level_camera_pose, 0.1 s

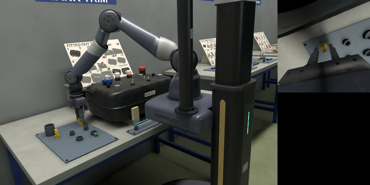R -339 410 1069, 0 100 0, 63 0 -78, 37. Base. Camera 447, -2 26 96, 100 7 0
R415603517500600500563500422037 B500500500

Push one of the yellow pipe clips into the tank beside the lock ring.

R415604517500600501562500422037
